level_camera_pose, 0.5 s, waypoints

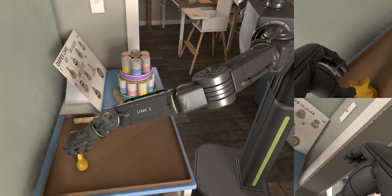R 126 273 1193, -25 97 6, -94 -26 22, 81, tips 13 -10 103, 18 89 104, 3 89 105, -11 90 102, -24 88 86. L -231 563 471, -21 98 -2, 97 21 11, 26, tips 13 -20 104, 20 -59 105, 6 -58 105, -8 -34 56, -18 -32 50. Base. Camera 1447, 0 59 81, 100 0 0
R532568548475597506406474522081t500500500i500500500m500500500r500500500l500500500 L442641368479598498597521511026t500500500i500500500m500500500r500500500l500500500 B500500500

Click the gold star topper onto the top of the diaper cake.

L442652368479598497597521510026r499500500
